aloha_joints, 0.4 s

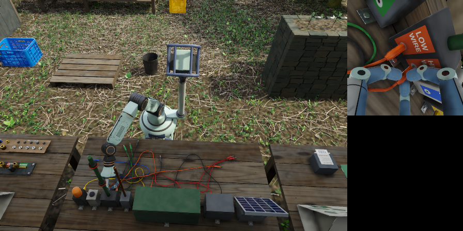R joints 26 21 82 46 32 2, 679 -217 41, 68 2 -73, 40 -85 35, 10, tips 0 -15 132, 10 5 132, -12 6 132. Torso joints 26. Base. Camera 1263 189 1359, -67 -2 -74, -3 100 0
[0.446, 0.361, 1.426, 0.799, 0.554, 0.040, 0.07, 0.000, -0.015, 0.132, 0.010, 0.005, 0.132, -0.012, 0.006, 0.132, 0.026, 0.000, 0.000, 0.000]

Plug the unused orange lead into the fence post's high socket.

[0.462, 0.296, 1.629, 1.301, 0.426, -0.447, 0.12, 0.000, -0.018, 0.132, 0.014, 0.008, 0.132, -0.014, 0.007, 0.132, 0.026, 0.000, 0.000, 0.000]
